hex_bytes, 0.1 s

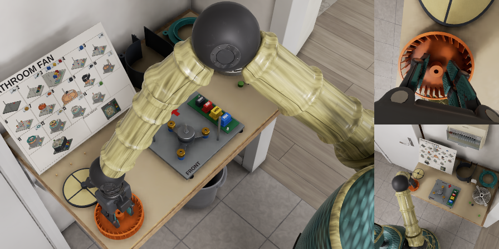R -194 1122 519, 0 100 0, 69 0 72, 40. Base. Camera 2008, 0 80 60, 100 0 0

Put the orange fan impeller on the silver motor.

800800800800800800FF3800800800
